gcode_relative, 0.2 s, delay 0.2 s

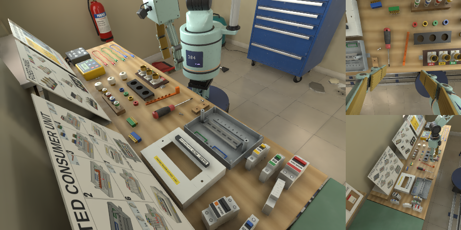R 640 108 179, -8 6 -99, -62 -79 0, 110. Base. Camera 1275 465 534, -63 -39 -67, -44 89 -10

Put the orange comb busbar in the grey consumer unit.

G91 G1 X-0.1 Y-0.1 Z-12.8 A0.0 B0.0 C0.0 S86.1
